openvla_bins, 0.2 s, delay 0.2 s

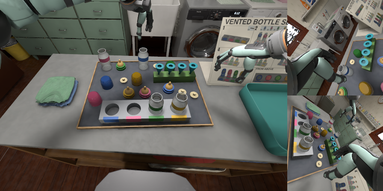R 269 -72 393, 0 59 81, -64 -62 45, 56, tips 13 5 104, 17 74 105, 3 74 106. L 3 -239 466, 1 60 80, -51 70 -51, 55, tips 13 -6 105, 18 -73 106, 3 -73 105. Base. Head 3 45. Camera 493, -1 -59 -81

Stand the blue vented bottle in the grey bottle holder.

135 128 130 128 133 135 178 128 128 128 128 128 128 128 128 128 127 124 161 128 137 138 175 128 128 128 128 128 128 128 128 128 128 128 128 128 128
